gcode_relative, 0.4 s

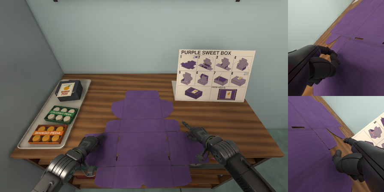R 446 -234 846, 24 7 -97, 92 30 25, 0, tips 28 66 80, 23 120 82, 4 33 54, -8 31 50, -18 32 46. L 406 215 847, 26 -6 -96, -93 23 -27, 0, tips 27 -66 79, 24 -89 103, 5 -34 54, -8 -31 50, -18 -31 46. Base. Camera 132 0 1472, 69 -1 -72, -1 -100 0

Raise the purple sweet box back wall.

T1 G91 G1 X24.5 Y-3.6 Z1.3 A-0.5 B1.4 C11.8 S0.0
T2 G91 G1 X-65.7 Y-53.4 Z4.2 A-0.4 B-1.0 C0.0 S0.0
